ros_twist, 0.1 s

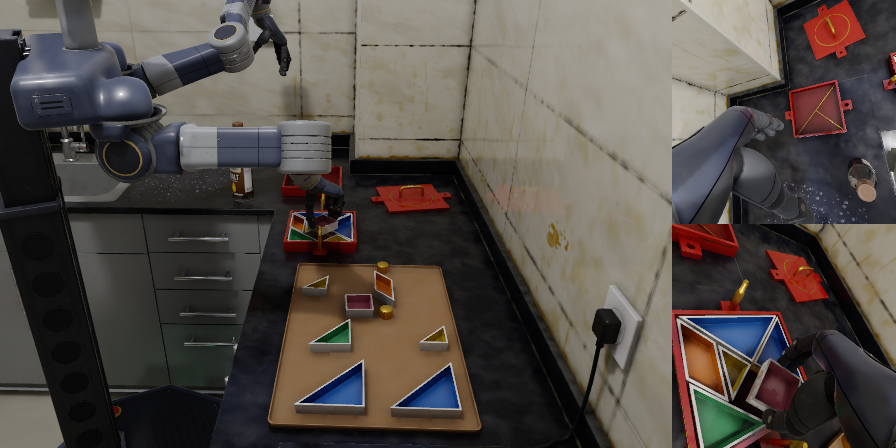R 515 -35 70, 0 0 -100, 95 32 0, 52, tips 15 12 124, 24 79 125, 7 79 125, -10 42 56, -22 42 51. L 515 379 382, -38 0 -93, -93 0 38, 96, tips 15 12 123, 21 -106 124, 4 -106 125, -13 -107 122, -28 -104 102. Base. Camera 26 -1188 684, 37 81 -45, 91 -41 0

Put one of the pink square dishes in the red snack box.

right_twist: {linear: {x: -0.004, y: 0.004, z: -0.004}, angular: {x: 0.00, y: 0.00, z: 0.00}}
right_gripper: {position: 0.037}
right_thumb: {thumb_x: 0.000, thumb_y: 0.000, thumb_z: 0.000}
right_index: {index_x: 0.000, index_y: 0.000, index_z: 0.000}
right_middle: {middle_x: 0.000, middle_y: 0.000, middle_z: 0.000}
right_ring: {ring_x: 0.000, ring_y: 0.000, ring_z: 0.000}
right_little: {little_x: 0.000, little_y: 0.000, little_z: 0.000}
left_twist: {linear: {x: 0.000, y: 0.000, z: 0.000}, angular: {x: 0.00, y: 0.00, z: 0.00}}
left_gripper: {position: 0.096}
left_thumb: {thumb_x: 0.000, thumb_y: 0.000, thumb_z: 0.000}
left_index: {index_x: 0.000, index_y: 0.000, index_z: 0.000}
left_middle: {middle_x: 0.000, middle_y: 0.000, middle_z: 0.000}
left_ring: {ring_x: 0.000, ring_y: 0.000, ring_z: 0.000}
left_little: {little_x: 0.000, little_y: 0.000, little_z: 0.000}
cmd_vel: {linear: {x: 0.000, y: 0.000}, angular: {z: 0.00}}
